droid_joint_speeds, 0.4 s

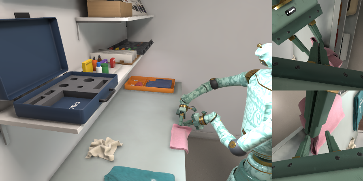R joints 67 43 -83 81 131 -48 -147, 537 -126 835, 13 76 -64, 12 63 77, 39. L joints 40 -3 -74 86 -1 -78 -1, 502 -134 845, 83 -27 -48, -46 15 -88, 3. Torso joints 314. Base. Camera 611 1116 1606, 19 -91 -38, -98 -20 0

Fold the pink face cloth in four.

[0.01, -0.03, -0.01, 0.01, -0.04, 0.03, 0.04, 0.64, 0.00, 0.00, 0.00, 0.00, 0.00, 0.00, 0.00, 0.94, 0.000, 0.000, 0.000, 0.000]
